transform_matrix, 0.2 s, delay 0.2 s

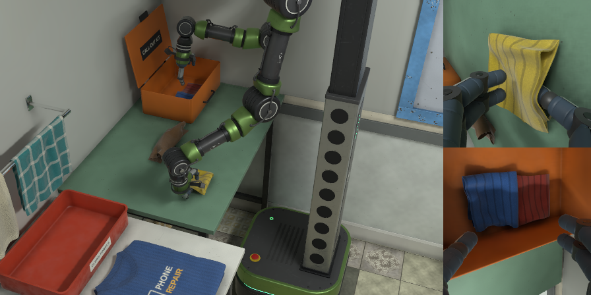R 574 -129 187, 9 -44 -89, 0 -90 44, 89, tips 0 -54 146, 12 53 146, -12 53 147. L 346 370 34, 0 -78 -63, 0 63 -78, 23, tips 0 21 145, 12 -20 147, -12 -19 146. Base. Camera -290 1824 1401, 27 -75 -60, -94 -34 1
right matrix: 0.996 -0.005 0.090 0.574 0.035 -0.898 -0.438 -0.129 0.083 0.440 -0.894 0.187; gripper: 0.089; thumb: 0.000 -0.054 0.146; index: 0.012 0.053 0.146; middle: -0.012 0.053 0.147
left matrix: -1.000 -0.002 0.002 0.346 -0.003 0.631 -0.776 0.370 0.000 -0.776 -0.631 0.034; gripper: 0.023; thumb: 0.000 0.021 0.145; index: 0.012 -0.020 0.147; middle: -0.012 -0.019 0.146
base: 0.000 0.000 0.000

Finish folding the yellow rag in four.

right matrix: 0.996 -0.005 0.090 0.574 0.035 -0.898 -0.438 -0.129 0.083 0.439 -0.895 0.187; gripper: 0.090
left matrix: -1.000 -0.001 0.003 0.346 -0.003 0.669 -0.743 0.371 -0.001 -0.743 -0.669 0.032; gripper: 0.013; thumb: 0.000 0.016 0.145; index: 0.012 -0.014 0.146; middle: -0.012 -0.013 0.146
